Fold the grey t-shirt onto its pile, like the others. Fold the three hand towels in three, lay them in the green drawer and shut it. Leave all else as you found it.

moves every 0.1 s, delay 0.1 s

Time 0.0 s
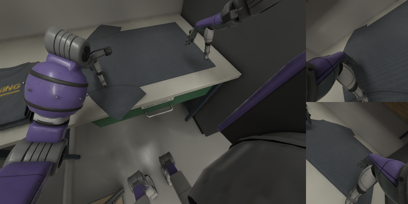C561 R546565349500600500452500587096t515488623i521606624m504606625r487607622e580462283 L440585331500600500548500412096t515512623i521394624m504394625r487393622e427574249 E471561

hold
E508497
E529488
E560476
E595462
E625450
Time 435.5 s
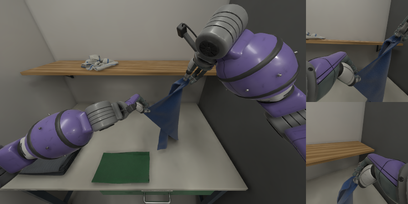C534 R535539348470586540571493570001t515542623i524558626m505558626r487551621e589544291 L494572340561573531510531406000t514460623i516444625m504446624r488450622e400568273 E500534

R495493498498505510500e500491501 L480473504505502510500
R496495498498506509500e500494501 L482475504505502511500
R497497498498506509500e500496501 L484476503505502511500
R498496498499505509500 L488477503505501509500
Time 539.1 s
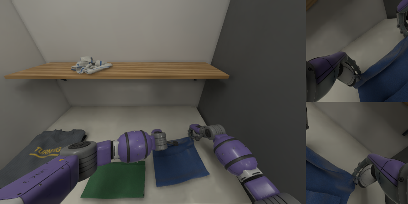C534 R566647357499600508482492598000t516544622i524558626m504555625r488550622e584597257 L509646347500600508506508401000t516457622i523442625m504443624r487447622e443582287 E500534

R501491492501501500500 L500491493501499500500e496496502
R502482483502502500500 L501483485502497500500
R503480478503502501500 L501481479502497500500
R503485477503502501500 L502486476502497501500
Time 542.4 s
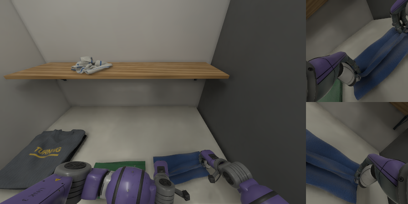C534 R570654317499599510490490599000t512544622i517559626m503556625r488550622e593599217 L512654304500600510500510401000t516457622i523442625m504443624r487448622e438593276 E500534

hold
Lt502479489i497517493m501507497
R501500500t505519492i503481493m501493497r500501500 Lt501485494i497513496m501505498
R501500500499500500500t504506498i503489496m501498498r500504500 L500500500499500500500t501489496i497510497m501504499
R501500499t502493502i502500499m501503500r500507500 Lt500492497i498508497m500503499r500499500
R500500499499500500500t500493502i500499499m500501500 L500500499t500499500i499504499m500501500r500496500
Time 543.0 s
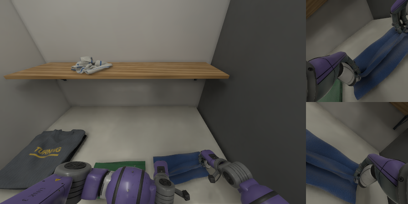C534 R570654317499600510490490599000t515543622i521558626m504556625r488551622e593599217 L512654303500600509500509400000t516458623i522442625m504443625r487448622e438593276 E500534

R500500498499500500500t500486502i500504499m500507500r500508500 L500500498499500500500t499509501i500497500m500495500r500493499
R500500498499500500500t500491502i500502500m500503500r500504500 L500500498t499507501i500499500m500498500r500494500
R500500498499500500500t500488501i500508500m500507500r500508500 L500500498499500500500t499513501i500493500m500492500r500491500
R500500498499500500500t500498500i500502500m500501500r500503500 L500500498t500504501i500498500m500498500r500497500
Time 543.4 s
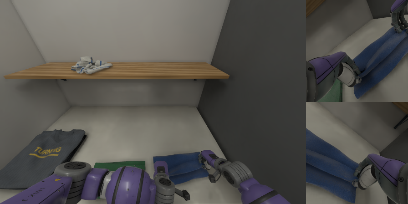C534 R570654316499600508490492599014t515532624i521561625m504561625r488560622e593599217 L512654303500600508501508400008t515464624i521441625m504441625r487442621e438593276 E500534

R500500497t500495499i500506500m500506500r500507500 L501500497499500500500t500507500i500494500m500493500r500493500
R500500497499500500500t500501499i500501500m500501500r500502500 L501500497t500501500i500499500m500499500r500498500
R500500496t500495500i500506500m500507500r500507500 L501500496499500500500t500506500i500493500m500493500r500493500
R500500496499500500500t500499500i500502500m500502500r500502500 L500500496t500501500i500498500m500499500r500498500
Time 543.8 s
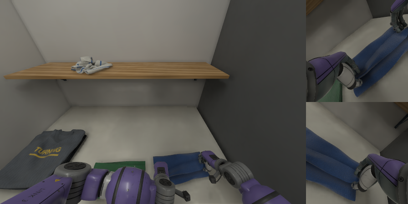C534 R570654315499600507490493599024t515527624i521566625m504566625r488566622e594599216 L512654302500600507501507400021t515471624i521436625m504435625r487435621e438593276 E500534

R501500496t500494500i500507500m500507500r500507500 L501500496499500500500t500506500i500493500m500494500r500493500
R501500496499500499500t500499500i500501500m500501500r500501500 L501500496t500501500i500499500m500499500r500499500
R501500495t500494500i500506500m500506500r500506500 L501499495499500500500t500507500i500494500m500494500r500494500
R500500495499500500500t500498500i500501500m500501500r500501500 L501500495t501502500i500499500m500499500r500499500
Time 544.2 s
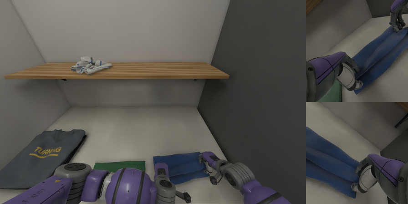C534 R571654314499600506490494599033t515523624i521571625m504571625r488572622e594598215 L513654300500600506501506400030t514475624i521430625m504431625r487430621e438593275 E500534

R501500493499500500500t500494500i500506500m500506500r500506500 L501500493498500500500t501507500i500494500m500494500r500494500
R501500491498500500500t500499500i500501500m500501500r500501500 L501500491t500501500i500499500m500499500r500499500
R502499488498500500500t500495500i500505500m500505500r500504500 L501499488498500500500t500506500i500494500m500494500r500494500
R502498485498500500500t500499500i500501500m500501500r500501500 L502499485t500501500i500499500m500499500r500499500
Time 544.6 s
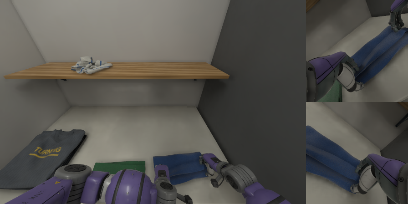C534 R571654311500600504490496599041t515519624i521575625m504575625r488576622e595597213 L513654297500600504501504400039t515480624i521426625m504426625r487425622e438594275 E500534

R502498483498500500500t500496500i500503500m500503500r500503500 L502497483498500500500t500504500i500496500m500496500r500496500e502502498
R502498483498500500500t501499500i500501500m500501500r500501500 L502497483498500500500t500501500i500499500m500499500r500499500e502501498
R502497486498500500500t501497500i500503500m500503500r500503500 L502496486t500503500i500497500m500497500r500497500e502502498
R502496488i500502500 L502496488498500500500e502502498
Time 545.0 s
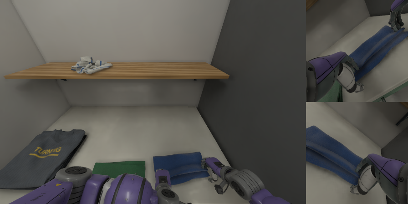C534 R572653304500600502490498599046t515516624i521577625m504578625r488578622e597595209 L514653291500600502501502400045t515483624i521423625m504423625r487422621e439595274 E500534

R501492491499500500500t500498500 L502492490t500502500m500498500
R500485493 L501485494
R500478496 L501478496
R501473497 L500473497
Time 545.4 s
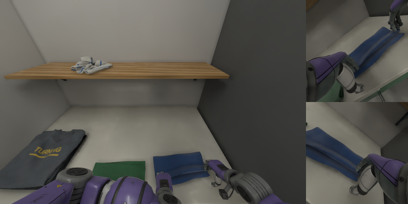C534 R572649300500600500490500599050t515514624i521579625m504580625r487580622e598592205 L514649287500600500500500400049t515485624i521421625m504421625r487421621e440596273 E500534

R500479499 L500479498
R500491499
R500498500
hold
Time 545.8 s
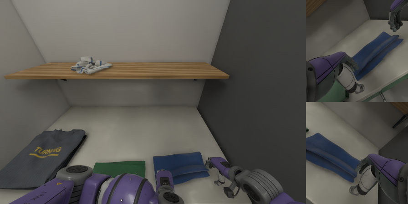C534 R572642299500600500490500599050t515514624i521579625m504580625r487580622e601590205 L514641286500600500500500400049t515485624i521421625m504421625r487421621e440595274 E500534

hold
hold
R494501509t500505500i500496500m500495500r500495500 L501500510t500495500i500505500m500504500r500504500e500495506
R489502518501501500500i500492500m500492500 L503501521501500500500i500503500m500501500r500506500e500493509
R487502523502502500500t500505500i500495500m500495500r500495500 L503502526502500500500t501485498i499508499m500504499e500493508
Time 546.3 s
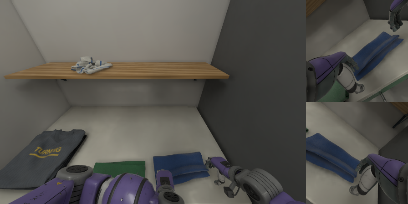C534 R571642301500600500490500599049t515515624i521579625m504579625r488579622e601590206 L514642287500600500500500400048t515485624i521422625m504421625r487421622e440594275 E500534

R487503522502502500500t500506500i500494500m500494500r500493500 L503503524502500500500t500497500i500503500m500504500e500494506
R489503519502502500500t500511500i500495500m500495500r500490500 L502503522502500500500t500494500i500508500m500509500r500505500e500495506
R490504518t500511500i500493500m500492500r500493500 L502505521502500500500t500498501i500511501m500511501r500508500e500496505
R491505517502502500500t500511500i500489500m500489500r500491500 L501505520502500500500t500491500i500512500m500511500r500512500
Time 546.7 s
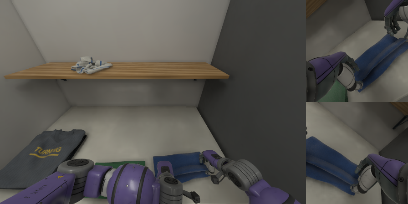C534 R566643310500600503493497600033t515523624i521571625m504571625r487570622e595597214 L516643297500600502500502400034t515476624i521428625m504427625r487427622e440591278 E500534

R492504518t500502499i500497499m500498499r500495500 L501504520t500490500i500506500m500511500r500511500
R493506516501501500500t501511496i500492498m500496498r500494500 L501506519t500494500i500505499m500505500r500505500
R494507516t500502500i500497500m500496500 L500507519i500504500m500505500r500505500
R494508516t499500501i500498501m500497501r500495500 L500508519t500497500i500504500m500503500
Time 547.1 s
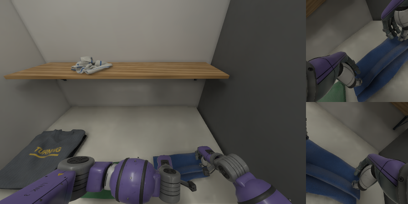C534 R563645317500600504494496600016t516532623i521563624m504564624r488562622e591601220 L516645305500600504501504400012t515467624i521439626m504440625r487439622e441590279 E500534

R495509516t499497502i500499501m500497501r500496500 L500508518501500499500t500495498i500503499m500502499r500504500
R496510512t499502501i500496500m500495500 L501509514t501485495i499508497m500505498
R498510508t500504500 L500510509t500498500i500501500m500502500e502499502
R499512503t500503499i500498499m500499499 L500513504t500497500i500503500m500502500
